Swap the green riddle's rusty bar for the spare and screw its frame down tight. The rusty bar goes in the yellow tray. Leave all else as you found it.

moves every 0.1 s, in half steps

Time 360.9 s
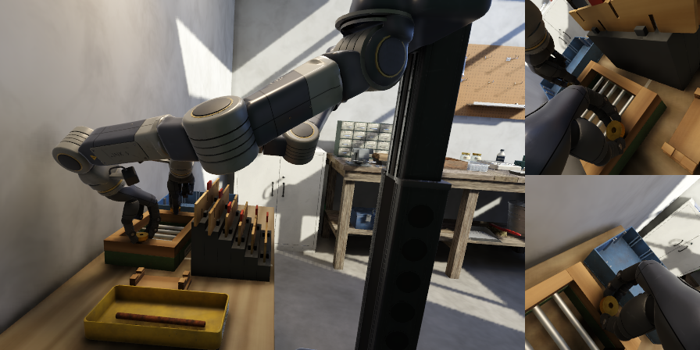C512 R440573454500600500472500596021t514529624i524565625m507565625r490543556l478541551e528516436 L435573405500600500452500412022t515471624i524435625m507434625r490458556l478458551e488508355

R501496502500492500500t500501500i500500501m500499500 L503498501500494500500t500499500i500500501m500501500
R501498502500464500500t500499500i500502500m500501500e529514495 L503498501500464500500t500501500i500499500m500499500
R503498501500432500500t500498500i500503500m500503500 L503498501498432501500t500503499i500497499m500497499e551526445
R505500502500414500500t500497499i500504499m500504499 L504498500500414500500t500504499i500497499m500496499
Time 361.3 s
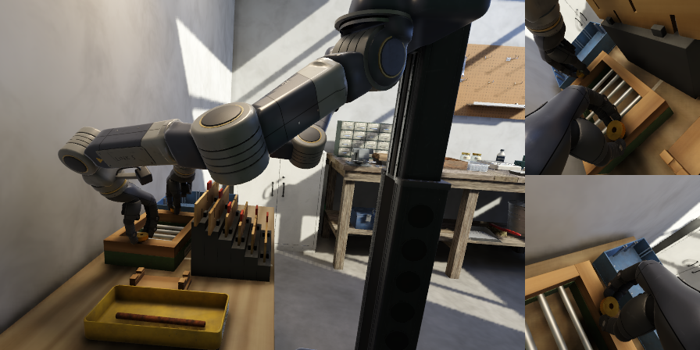C512 R440573454501600500454500589025t514526625i524566626m507567626r490543556l478541551e534519435 L435573405500600500470500405025t515473624i524433626m507433626r490458556l478458551e494511348

R505500502498408501500t500497500i500504500m500504500 L505498502500408500500t500503500i500497500e572534446
R504498503498408501500t500497500r500499501l500500501 L504500503500408500500
R503498505500410500500m500501500r500498504 L504500505500410500500e568540479
R500500504500410500500t501499500r500499503l501498505 L503498505500410500500t500501500i500501500r500502503l500501501
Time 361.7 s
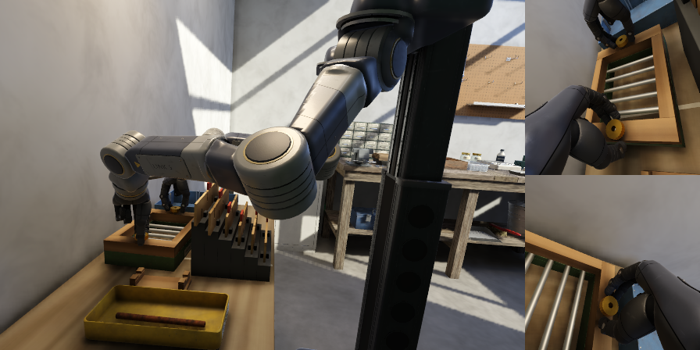C512 R441572454501600499408501539032t514523624i524570625m507571626r490542557l478542552e543527439 L436573404500600499537499407032t515476624i524429625m507429625r490458556l478458551e510519339

R501500502500412500500r500499506l500499503 L502498504500412500500i499500500r500501506l501502505e550542507
R503500501500412500500i499500500l501497504 L503498501500412500500l500502504
R503500501498408501500l501498503 L501498502500410500500r500500503l501502504
R503500501498406501500r500500502 L501498502498406501500r500500502l501501503
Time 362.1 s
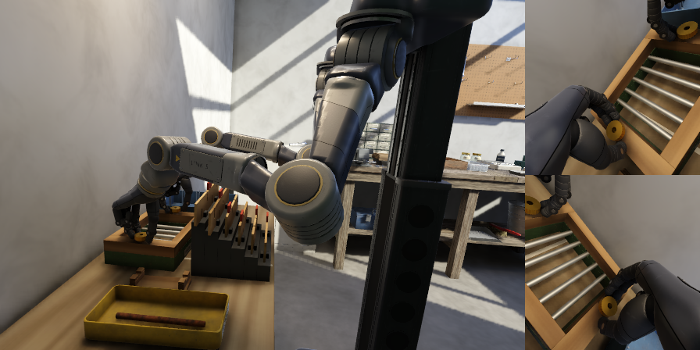C512 R440572455500600501406500465033t515523624i524571625m507571625r490541563l479538557e538533448 L436573405500600501591500458032t515477624i523430625m507429625r490459562l478461555e519529343

R503502501499402498500r500500502e425492538 L501500502498402501500r500500502
R503502501499396498500r500500502l500501501 L501500502498396501500r500500502
R503498501497394499500 L502502499497394499500r500500502l500500502e455512570
R502498504497396499500r500499501l500501501 L504502498497396499500r500500502
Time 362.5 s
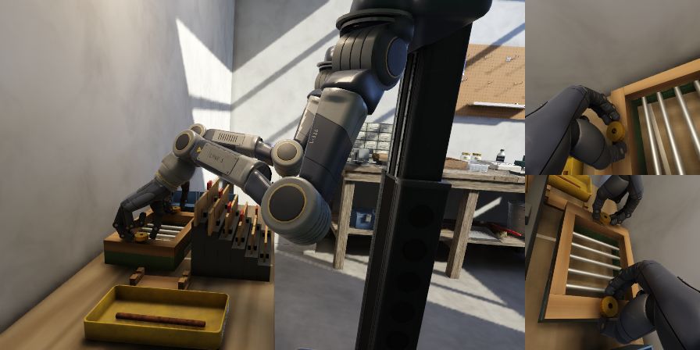C512 R440573455500600501448501415033t515523624i523571625m507571625r490541565l479538558e520529457 L436572405500600501597500523032t515477624i523429625m507429625r490459564l479461558e517536359

R501498502498396501500l500500501e409452545 L502500499497396499500
R503498501500398500500l500500501 L504500503499396498500
R503498501500404500500 L504498503499404498500e432470572
R504498503500416500500 L504498503499416498500
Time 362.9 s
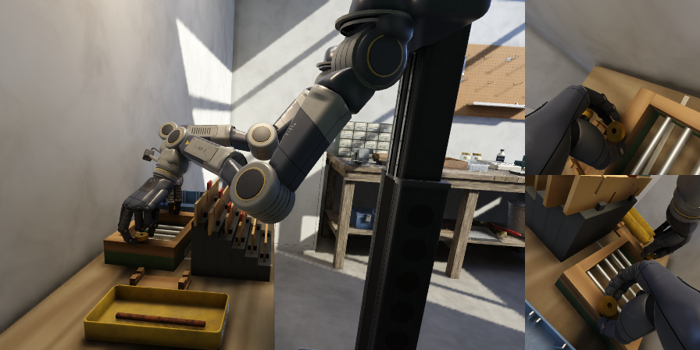C512 R440573455500600500523500403033t515523624i523571625m507571625r490540566l479539559e502518468 L435573405499600501553500585032t515477624i523429625m507429625r490459566l479461559e503533374

R504498503500448500500 L503498501497448499500
L505498502499482498500
hold
R505498497 L504498498500500500500
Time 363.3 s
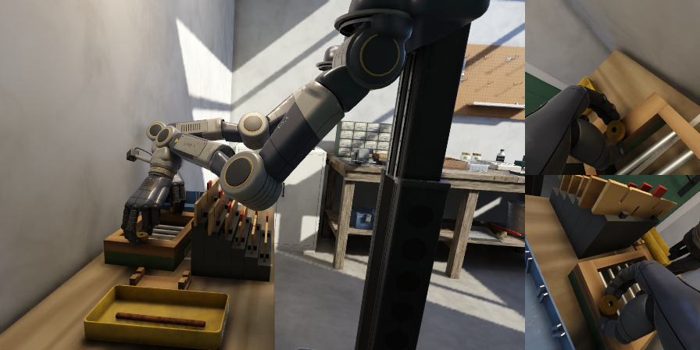C512 R440573455500600500553500415033t515523624i523571625m507571625r490540566l479539559e497512472 L436573405500600500523500597032t515477624i523429625m507429625r490459566l479461559e499530379

hold
hold
hold
R504500498
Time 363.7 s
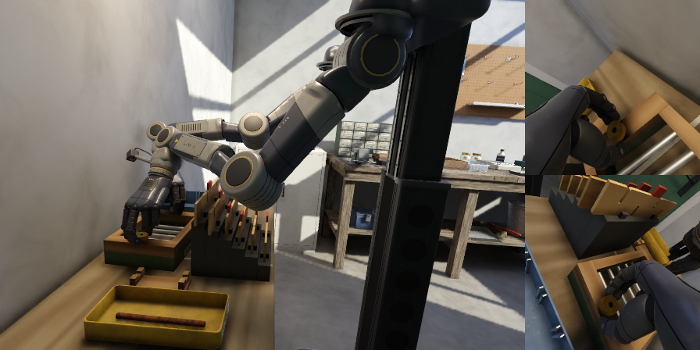C512 R440573455500600500552500415033t515523624i523571625m507571625r490540566l479539559e497513472 L436573405500600500523500597032t515477624i523429625m507429625r490459566l479461559e499530379

hold
hold
hold
Rt500503500i500496500m500497500 Lt500498500i501503500m500502500
Rt500505500i500495500m500495500 L500498500t500491500i501504500m500509500
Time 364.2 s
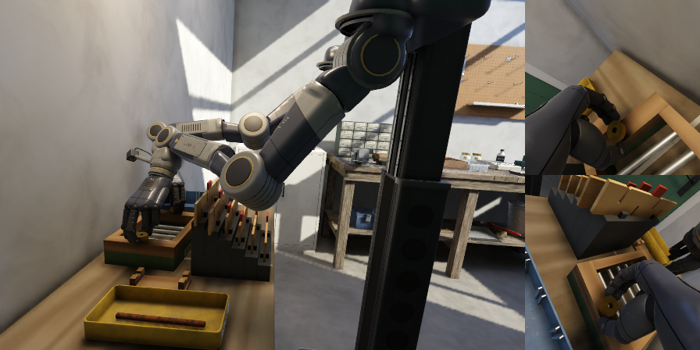C512 R440573455500600500552500415032t515523624i523570625m507570625r490540566l479539559e497513471 L436573405500600500523500597032t515476624i523430625m507430625r490459566l479461559e499530379

R505498502498502501500i500495500 L500498500500502500500t500494500i500505500
Rt500504500i500495500m500495500 Lt500500501i500505500m500504500
R504498500t500499500i500499500m500495500 Lt501502500i500505500m500499500
R502498499500506500500t501504499i500498499m500499499 L503500501500506500500t501496499i500501500m499502499
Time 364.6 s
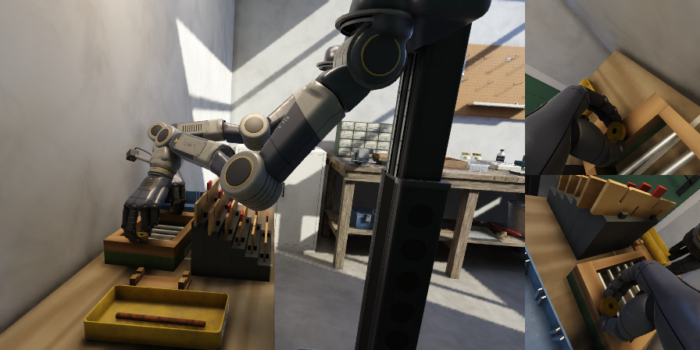C512 R440573455500600500552500414024t515526625i524566626m507565626r490540566l479539559e498513471 L435573405500600500524500597025t515475625i524435626m507434626r490459566l479461559e499530379

R503498501500536500500t501510497i499496498m499498498r500501498l500501498 L503500501500536500500t501489497i499502499m499505498r500500499l500499499
R503498501500568500500t501514497i499494498m499496498r500500497l501500497 L503498501500568500500t501487497i499503498m500506498r500500497l501500497e535518448
R504498500500588500500t501510498i499495499m500497499r500500497l501501497 L504498498501590502500t500489498l501499497
R504498500500600500500t503510498m500496499r500500497l501501498e574550450 L504498498501600502500i499504499r500500497e562522429
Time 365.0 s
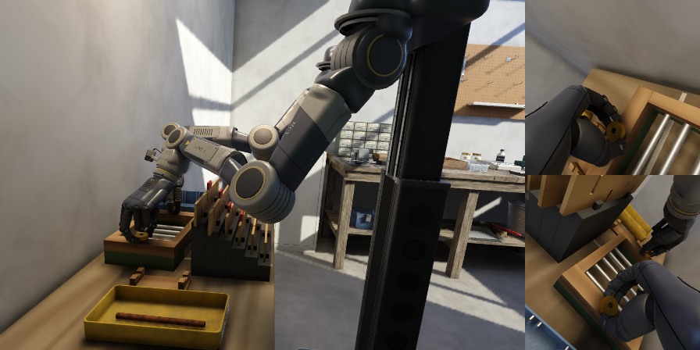C512 R440573455500600500509500400022t513528624i524565625m506565625r490540563l479539557e508523465 L435573405500600500564500577022t516472624i524435625m506435625r490459563l479461557e507534369

R504498500502604499500i499494499r500500497l500500498 L502498499500602500500t499489497i499505499r500500497l501499498
R504500498502602499500t504512497m500495498r500500497l500500498 L502498499500602500500t499488497i499506499m500506498l500500498e558506435
R504500498500602500500t504513497i499493498m500494498r500500497l500500498 L502498499500604500500t499487496i499507498m500507498r500500497l500500498
R503500501500604500500i499494498r500500497l500501498e586524462 L502498499500604500500l500500498e528478432
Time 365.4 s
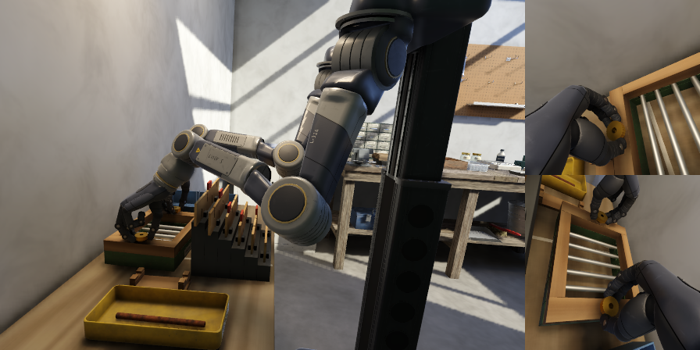C512 R441573455501600500444500417022t514528624i523565625m506565625r490540560l479540554e527532455 L436573405501600500598499519022t516471624i524434625m506435625r490459561l479460555e519536355

R503500501500602500500r500501497l500501498 L502498499501602502500t498487496r500499497l500499498
R502498499502598499500l500501498e565500460 L502500499502598499500l500499498
R502498499502594499500 L502500499502594499500
R502500499503592501500i499493498r499501499l500501499e534472451 L502500499500592500500r500499498l500499499
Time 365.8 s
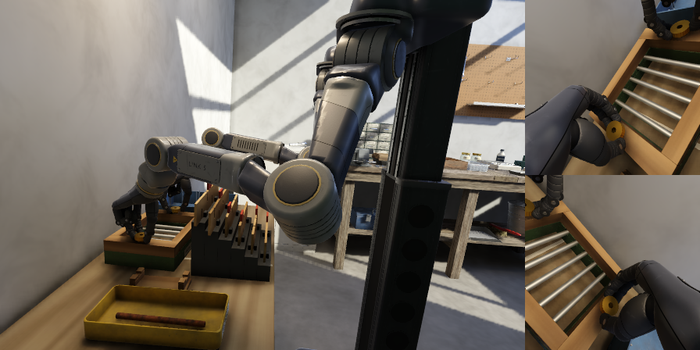C512 R441573455501600499402501479022t515529624i524565625m506566625r491541557l478541552e541532446 L436573405500600499584499445022t515471624i524435625m507435625r490459558l478459552e517526341

R502500499503590501500 L501498497500590500500
R504500498502590499500 L499498498501590497500
R504500498500590500500t501512497r500502499 L500498500501590497500
R502500499500592500500 L500498500500592500500
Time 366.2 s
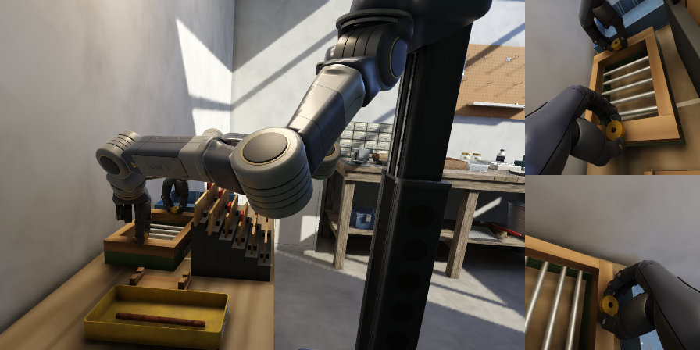C512 R441573455500600499415501553022t515529624i524565625m506565625r490542556l478542551e542524437 L435573405500600499522500402022t515471624i524434625m507435626r490458556l478458551e505517341

R502500499501592497500 L501498502500594500500
R500498500502590499500 L501498502499590498500
R499498503501578502500 L502496504501578497500e429456565
R499498503501544502500 L502496504502544499500
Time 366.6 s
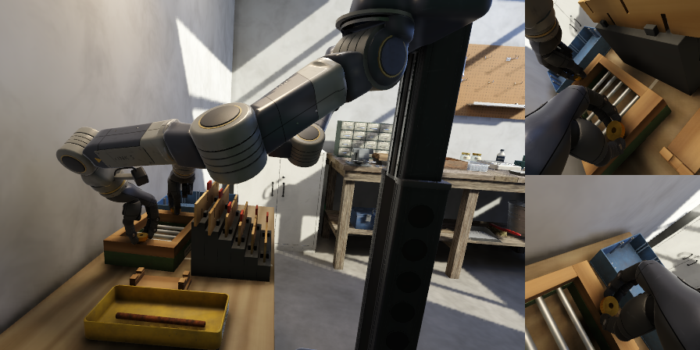C512 R441573454500600500465500594021t514528624i524564625m506565625r490543556l478542551e529516435 L435573404500600500458500409022t515471624i524435625m507435626r490458556l478458551e490509353

R501498502500514500500 L502496504500514500500
Rt504513497
hold
hold
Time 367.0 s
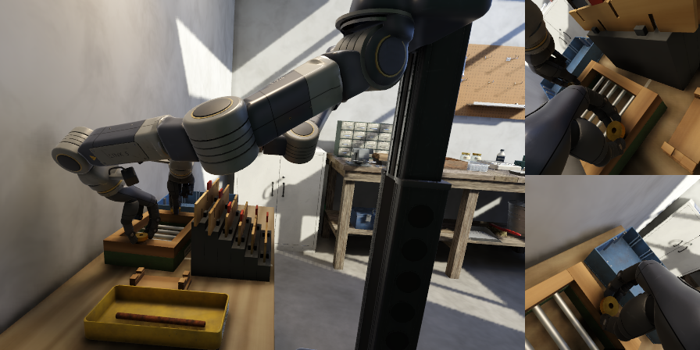C512 R441573454501600500471500596021t514528624i524564625m506565625r490543556l478542551e527515435 L435573405500600500452500412022t515471624i524435625m507435625r490458556l478458551e488508355

hold
R502498504
L504496505t498488497r500499500
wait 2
R502498504t504513497 Li499505499
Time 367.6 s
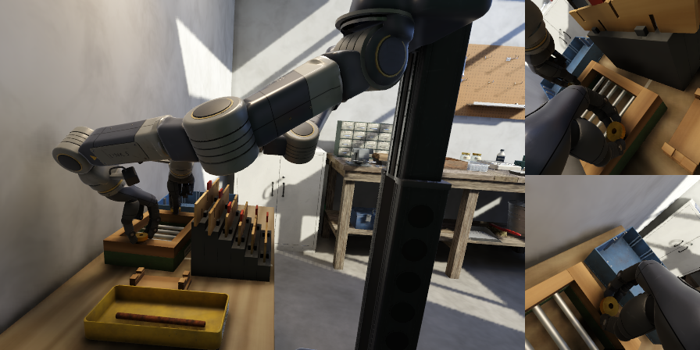C512 R441573454501600500471500596022t514528624i524564625m506565625r490543556l478542551e528515435 L435573405500600500452500412022t514472624i524436625m507436625r490457556l478458551e488508355

Rt502506498i499497499m500497499 Lt499494499i500502500m500503499
R502498504500494500500t499500500i500501500m500501500 L502496504500494500500t501500500i500499500m500499500
R502498504498462501500t500499500i500502500m500502500e531514494 L504496503498462501500t500501500i500498500m500498500
R503500501498428501500t500498500i500503500m500503500 L503498501498428501500t500502500i500497500m500497500
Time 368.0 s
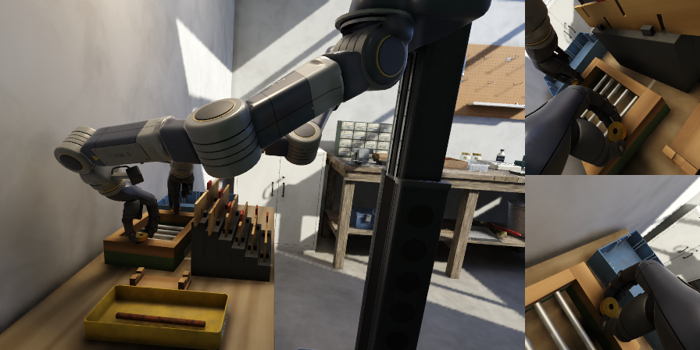C512 R440573454501600499460501591025t513526625i524565625m506566625r490543556l478542551e531516435 L435573405500600500464500407025t515475625i524434625m507435625r490457556l478458551e491509352

R505500502500412500500t500497500i500504500m500504500 L504498500500412500500t500503500i500496500m500496500
R506498504500408500500e551554529 L504498500501406502500i500498500e575536447
R504498503500408500500t500498500i500502500r500499502l500499501 L503498501501408502500i500498500m500497500r500500503l500501503
R501498502501412502500t501499500i500502500r500496503l501498505 L502498504500412500500r500500504
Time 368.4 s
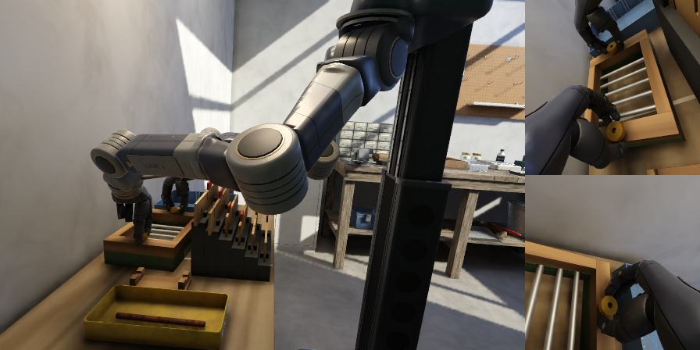C512 R441573455501600500411501546032t514523625i524569625m506570625r490543556l478542551e542527439 L436573405500600500531500405032t515477625i524431625m507430625r490457557l478459552e507517340

R499498503499414503500r500499505l500499503 L502500504500414500500r500501503l501502506
R502500504498414501500r500499503l501498503 L504500503500414500500i500499500r500503504
R504500503500414500500r500501505l501498503 L504498503500416500500r500502504l500500503
R503500501500412500500 L504498503500412500500r500500503l500500502
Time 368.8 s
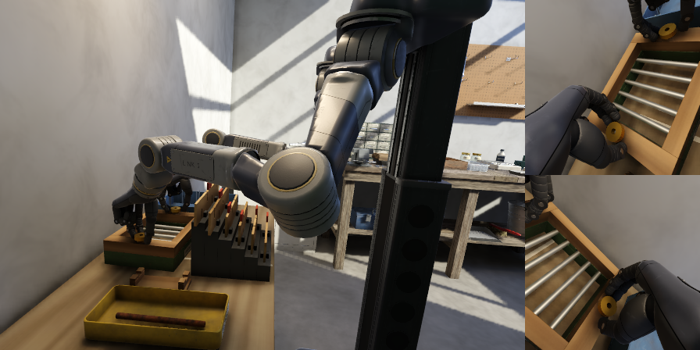C512 R440573455500600501402500482033t514523625i524571625m506570625r490541561l479539556e541534448 L436573405500600500582500443033t515477625i524430625m507429626r490460562l479461558e517525340

R503500501497406499500r500501503l500500502e438500533 L501500502500404500500r500500502
R503502501497400499500r500500502l500500502 L500500500500398500500r500500502
R502500499497394499500 L500500500497392499500l501500501e475530574
R503500501499390498500l500500501 L502500499497390499500r500500502
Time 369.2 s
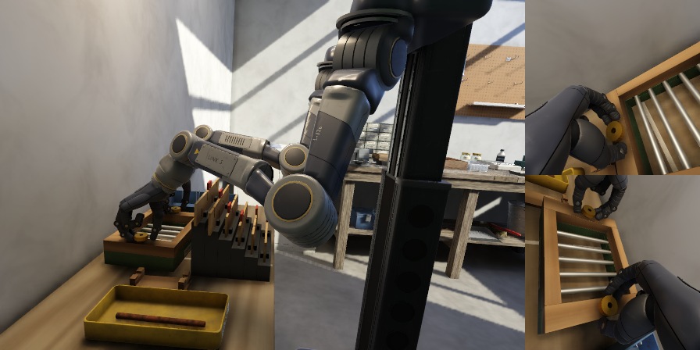C512 R440573455500600500440500420033t515523625i524571625m506570625r490541565l479538559e526532456 L436572405500600501599500515033t515477625i524429625m507429626r490459565l479461559e518535354

R502498504500388500500r500499501e399454543 L502500499497388499500e434498575
R502498504500392500500 L503502501497392499500
R503496501499402498500 L501498502497400499500
R504498503499424498500 L504498503499422498500
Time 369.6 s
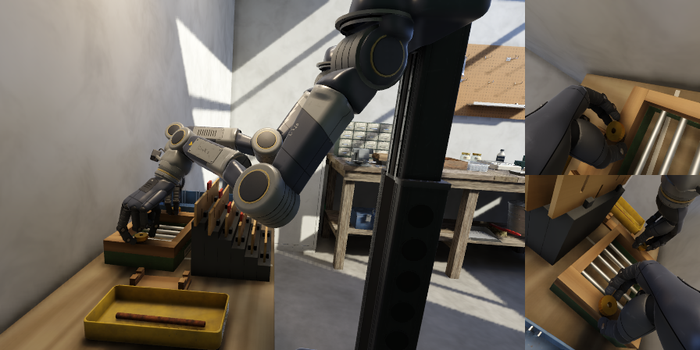C512 R440573455500600500508500400033t515523625i524571625m506570625r490540566l478539559e506522466 L435573405499600501565500576033t515477625i524429625m507429626r490460566l479461560e505533370

R504498503498462501500 L506498504499460498500
R504498500498490501500
hold
hold
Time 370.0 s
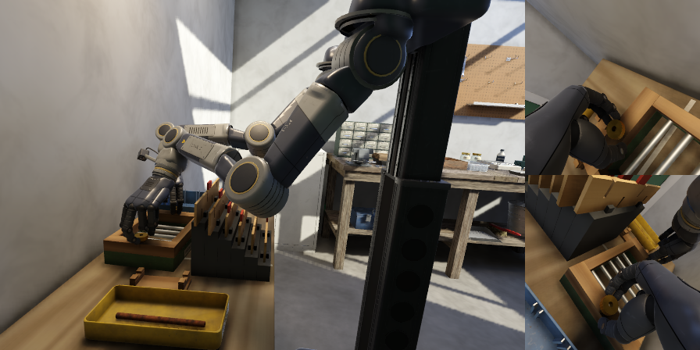C512 R440573455500600499533499406033t515523625i524571625m506570625r490540566l478539559e502519469 L436572406500600500542500591033t515477625i524429625m507429626r490460566l479461560e502532375

hold
L500500500
L499500498
R503498501
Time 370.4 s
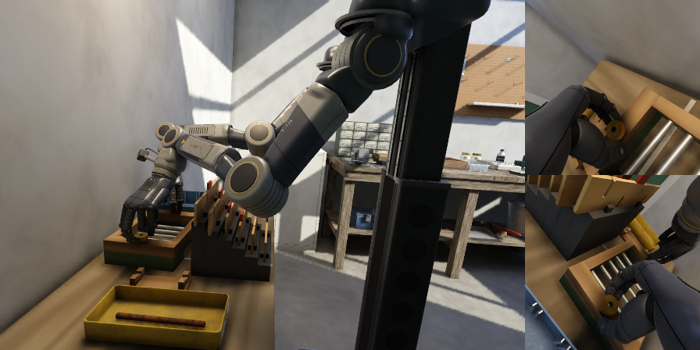C512 R440573455500600499533499406033t515523625i524571625m506570625r490540566l478539559e502519469 L436573405500600500543500591033t515477625i524429625m507429626r490460566l479461560e502532375

L502500499
hold
hold
Rt500503500i500499500m500498500 L502498499t500496500i500502500m500503500
R504498500t500506500i500491500m500495500 Lt500494500i500505500m500506500
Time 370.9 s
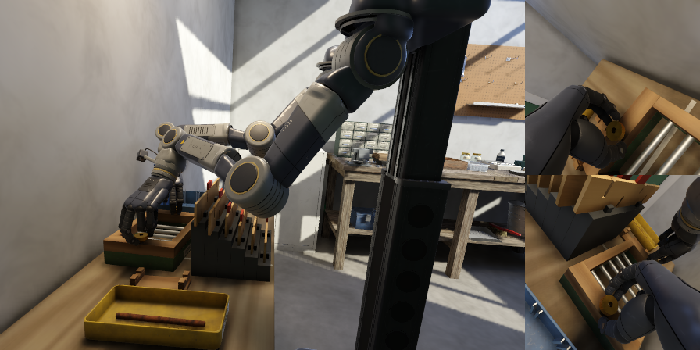C512 R440573455500600499533499405031t515524625i524570625m506569625r490540566l478539559e502519469 L435573405500600500543500591030t515475625i524431625m507431626r490460566l479461560e502532375

L502498499t500494500
R504498498501502502500t500505500i500496500m500495500 L502498499500502500500t500495500i500505500m500506500
R503500501t500501500m500499500 Lt500500499i500505500m500501500
R501500502500506500500t501507498i499496499m500498499r500500499 L503498501500506500500t501496499i499501500m500502499e498496492
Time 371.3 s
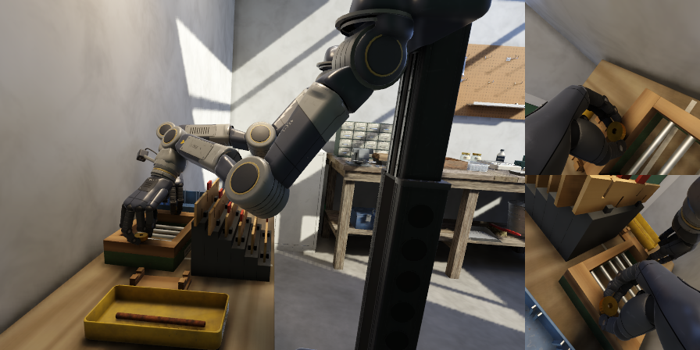C512 R440573455500600500531500405024t515527625i524566626m506566626r490540566l478539559e503519468 L435573405500600500544500590024t515474625i524435626m507435626r490460566l479461560e502532374

R502500504500530500500t501512496i499494498m500496498r500500497l501501498 L503500501500530500500t501490497i499502499m499504498r500500498l500500499e512502474
R503498501500556500500t501510497l501501497 L503500501501556502500t501487497i499504498m499506497r500500497l500500497
R504498500500572500500i499493498r500500497e554538464 L503498501501574502500m500505498
R504498498500580500500t502510497m500495498r500500497l501500498 L502498499500582500500r500500497l501500497e548512442
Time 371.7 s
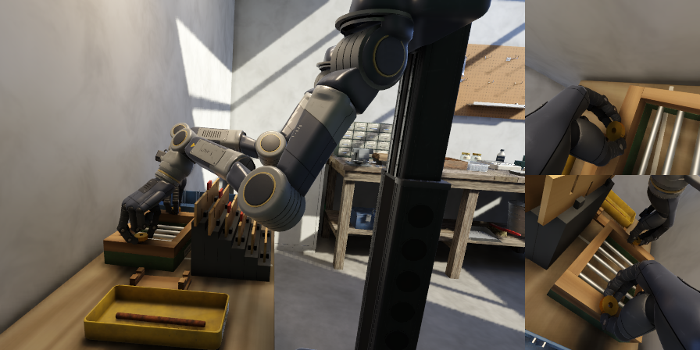C512 R441573455500600500495500400022t514529624i524565625m506566625r490540563l479539557e511525463 L435573405500600500573500568022t516472624i524435625m506435625r490460564l479461557e509535366

R502498499500584500500r500500497l500500498 L502498499500584500500t499490497r500500497
R503498501500584500500t503512497i499493498m500495498r500500497l500500498 L502498499500584500500t499489497l500500498e546500443
R503498501500578500500t503514497m500495498r500500497l500500498 L502498499501580502500t499487497i499505499m500506498r500500497l500500498
R503498501500570500500t503513497l500501498 L502498499501572502500t499486497i499506499l500500498
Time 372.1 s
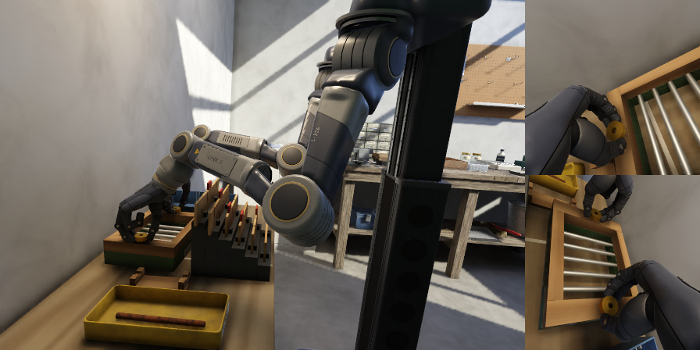C512 R441573455500600500433500426021t514529624i525565625m506565625r491540559l479540554e527533456 L436573405500600500600500505022t516471624i524435625m506435625r491460560l479460554e519535354

R503498501500560500500i498493498r500501498l500501498e549510477 L500496500500562500500t499486496m500507497r499500497l500499498e508480456
R502498499500554500500 L500498500500554500500i499507498l500499498
R502498499500552500500 L500498500500552500500t498486496r500499498
R503498501500552500500r499501499l500501499 L501498502500552500500l500499499e486464460
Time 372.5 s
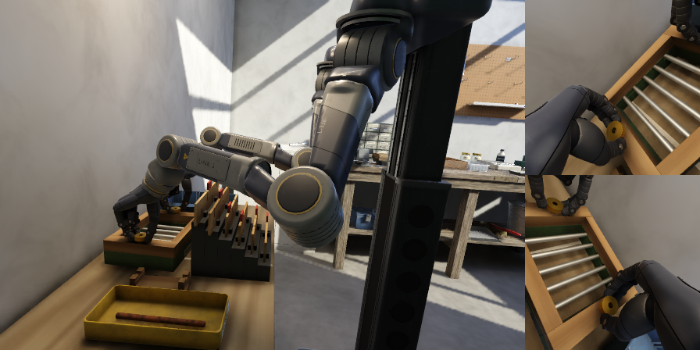C512 R441573455500600500408500460021t514529624i524565625m506565625r491541557l479541552e537535452 L435573405500600500593500463021t515471624i524435625m507435625r490459557l479459552e520530345

R501498502500552500500 L503498501500552500500
R501498502500554500500 L502498499500552500500t499488497i499505499m500506498r499499499l500499499
R503498501500554500500t503513496r500501499e519486469 L500498500500554500500t499487497
R502498499500552500500 L500498500500554500500t499486496i499506498m499507498r500499499
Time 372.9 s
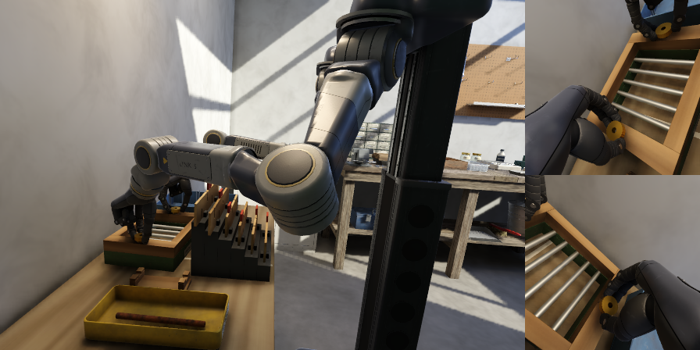C512 R441573455500600499400500500021t514529624i524565625m506565625r490542556l478541551e543533447 L435573405500600500571500430022t515471624i524435625m507435625r490458556l478458551e515522338

R500498500502552499500 L500498500500552500500i499507498r500498499
R501498502502552499500 L500498500500552500500
R503498501500552500500 L501498502500552500500
R504498503500554500500 L503498501500554500500
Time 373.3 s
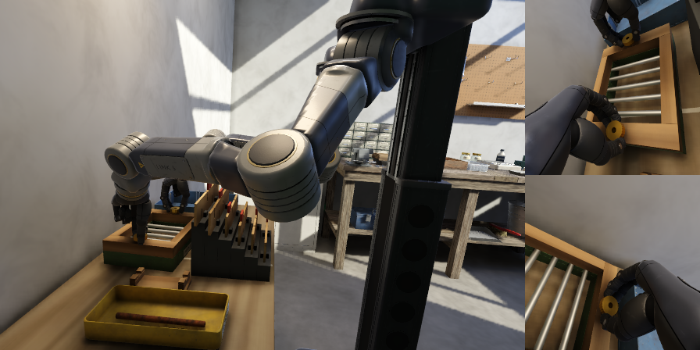C512 R441573454500600500408500538021t514529624i524565625m507565625r490542556l478541551e544529441 L435573404500600500539500408021t515471624i524434625m506435626r490457556l478458551e509518338

R504498503500554500500 L504498503500554500500e459478517
R501498502500552500500 L504498503500554500500
R502498504500552500500 L504498503500554500500t497489496i499506498m501507497
R502498504500554500500t506513497m499494498r500501500e466472485 L504498503500552500500t497488496i499507498
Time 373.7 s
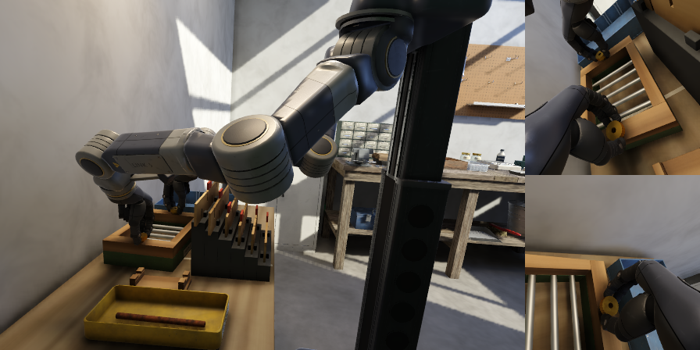C512 R441573454500600500430500571021t513529624i524565625m507566625r490542556l478541551e540524437 L435573404500600500499500400021t515471624i524435625m506435625r490457556l478458551e501514343

R502498504500554500500 L504498503500552500500t497487496
R502498504500554500500 L504496503498554501500
R504498503500554500500 L503496501498554501500
R504498503500550500500 L503496501500550500500
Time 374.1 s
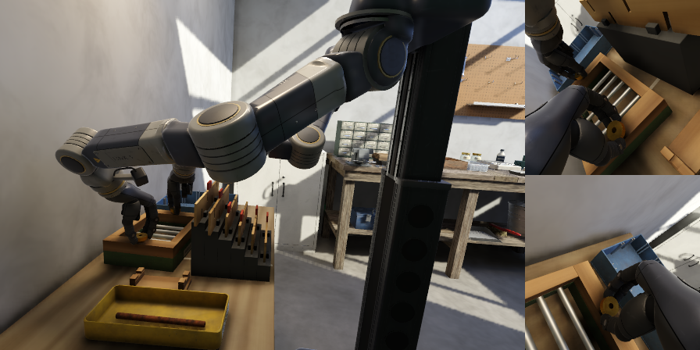C512 R440573454500600500463500593021t513528624i524564625m506565625r490543556l478541551e531518436 L435573404500600500460500408021t515471624i524435625m506435625r490457556l478458551e491509351

R502498504500530500500 L504496503500530500500
hold
R505498502500502500500
Rt508515496
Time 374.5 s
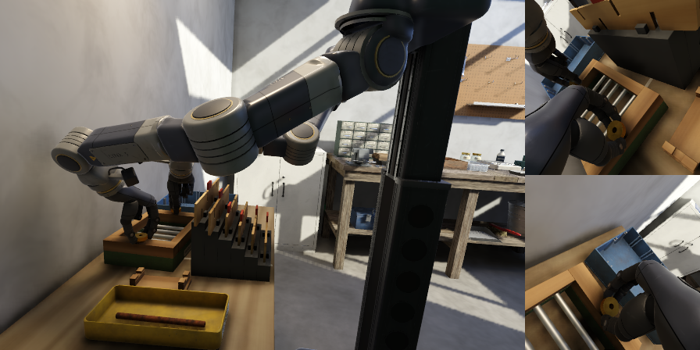C512 R440573454500600500471500596021t512528624i524563625m506565625r490543556l478541551e528516436 L435573405500600501453500412021t516471624i524434625m506436625r490457556l478458551e488508355

R504498503 Lt495487496m500506498
Rt506511497i499496499m500496499 Lt496490498i499505499m500505499
Rt502504500i500499500m500499500 L504498500t499497499i500502499m500502499
Rt500499500i500501500m500501500 Lt500501500i500499500m500499500
Rt500498500i500502500m500502500 Lt500502500i500498500m500498500
Rt500497500i500503500m500503500 Lt500503500i500497500m500497500
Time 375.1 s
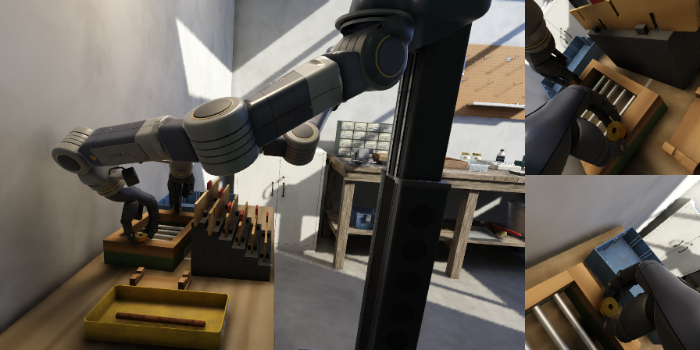C512 R441573454500600500471500596025t512526624i524565625m506567625r490543556l478541551e528516436 L435573405500600500453500412025t516473624i524433625m506434626r490457556l478458551e488508355

Rt501496500i500504500m500505500 L503498501t500504500i500496500m500496500
Rt502489500i500512500m500512500r500498503l500499501 Lt499511500i500488500m500487499r500502504l500502504
Rt502490500i500511500m500510500r500499503l501498505 Lt499510500i500490500l500501503
Rt502493500i499508500r500498507l500499504 Lm500492500r500502507l501502505
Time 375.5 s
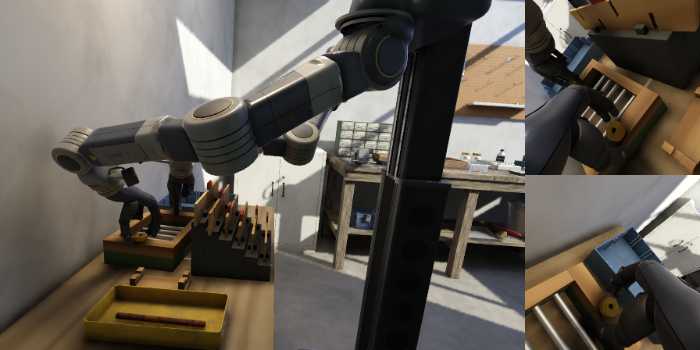C512 R441573454500600500471500596047t514516624i524577625m506578625r490542559l479540554e528516436 L435573404500600500453500412047t515484624i524422625m506421625r490459559l478460554e488508355

Rr500499505l500499503 Lr500500504l501500503
Ri500502500r500500504l500500502 Lr500500504l500500503
Rr500500502 Lt500501500l500500502
Rr500500502l501500502 Lr500500502
Ll500500501
R502496504r500499501l500500502 L503496501r500501501l501500501
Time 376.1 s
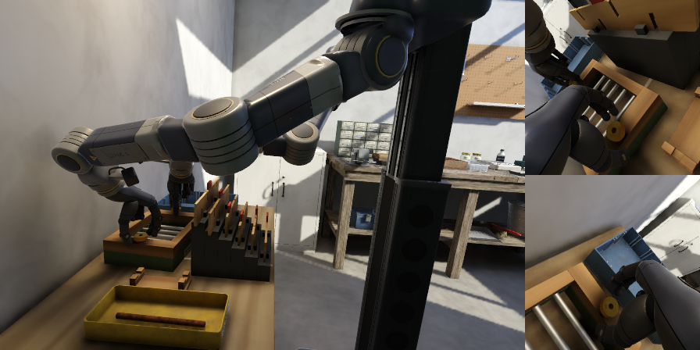C512 R441573454500600500471500596050t514514624i524579625m506579625r490541565l479539558e528516436 L435573404500600500453500412050t515486624i524421625m506420625r490459565l478460558e488508355

R504486503 L503486501r500501501
R503470501r500500501e498486490 L503470501e493482494
R503448501e498478486 L504448503l500501501
R504430503e499476483 L504428500
